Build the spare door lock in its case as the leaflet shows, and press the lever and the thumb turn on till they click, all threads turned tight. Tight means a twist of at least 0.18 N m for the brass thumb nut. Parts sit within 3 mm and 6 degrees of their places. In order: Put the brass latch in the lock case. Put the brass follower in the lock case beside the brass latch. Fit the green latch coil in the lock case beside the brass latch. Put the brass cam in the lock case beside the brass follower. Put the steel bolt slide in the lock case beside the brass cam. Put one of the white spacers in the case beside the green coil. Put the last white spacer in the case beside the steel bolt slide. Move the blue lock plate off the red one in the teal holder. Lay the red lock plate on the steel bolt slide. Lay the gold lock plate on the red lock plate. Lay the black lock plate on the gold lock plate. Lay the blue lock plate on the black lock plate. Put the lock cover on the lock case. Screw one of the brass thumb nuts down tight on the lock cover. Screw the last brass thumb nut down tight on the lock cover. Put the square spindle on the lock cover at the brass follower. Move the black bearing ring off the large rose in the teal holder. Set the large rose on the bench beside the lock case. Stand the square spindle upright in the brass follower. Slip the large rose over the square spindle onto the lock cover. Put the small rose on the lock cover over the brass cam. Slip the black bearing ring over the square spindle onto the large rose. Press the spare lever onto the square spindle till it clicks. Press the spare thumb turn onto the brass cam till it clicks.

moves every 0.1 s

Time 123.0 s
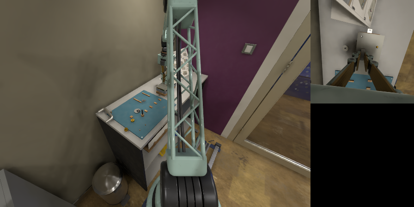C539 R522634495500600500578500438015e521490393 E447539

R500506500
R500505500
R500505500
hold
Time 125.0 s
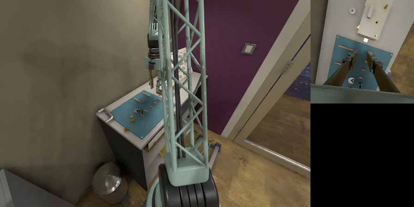C539 R497625453501600502589500455040e509466363 E447539

R468499445497492501500
R469501445497492501500
R468503446497492501500
R468503445497492501500
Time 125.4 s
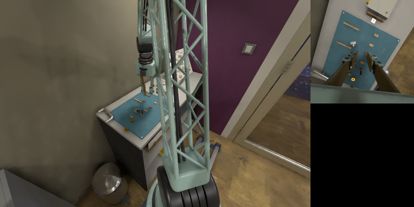C539 R485625432501600502593500464040e503458348 E447539

R468504445498492501500
R468506445498492501500
R468508445497492501500
R468512446497493501500
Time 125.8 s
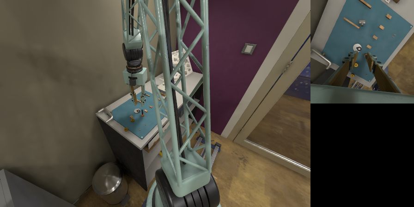C539 R469629405501600502597499477040e497453335 E447539

R470515448497494501500
R476518459498495501500
R483520471498495502500
R491519484
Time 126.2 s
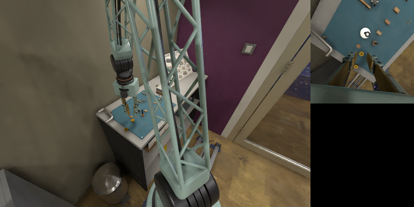C539 R460636389501600502599499484040e490453330 E447539

R497516495
R499511500498500501500
R499506501
hold
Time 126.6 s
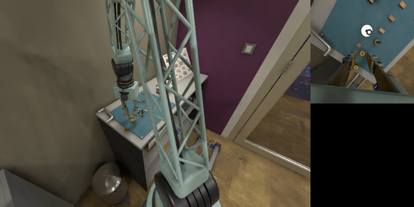C539 R460640389500600500599500485040e488455335 E447539

hold
R500500500
hold
hold
R500506500500500500495
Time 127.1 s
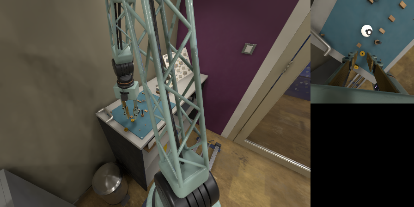C539 R460641389500600500599500485040e488455335 E447539

R500512500
R500515500
R501513500
R500509500
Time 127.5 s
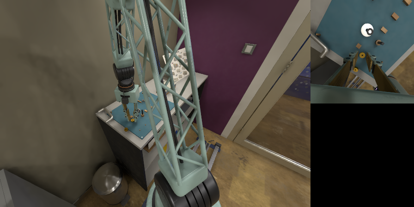C539 R460646389500600500599500485035e486457340 E447539

R500506500
R500503500
R500502500
hold
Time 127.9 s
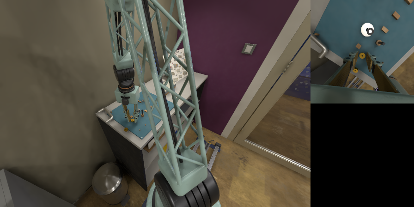C539 R460648389500600500599500485035e485458341 E447539

hold
hold
R500500500500500500483
hold
hold
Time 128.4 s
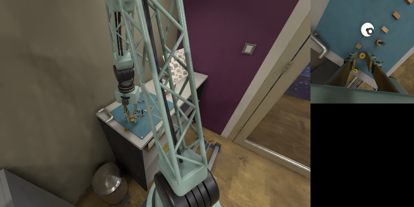C539 R460648389500600500599500485028e485458341 E447539

hold
hold
hold
R501500500500500500492
hold
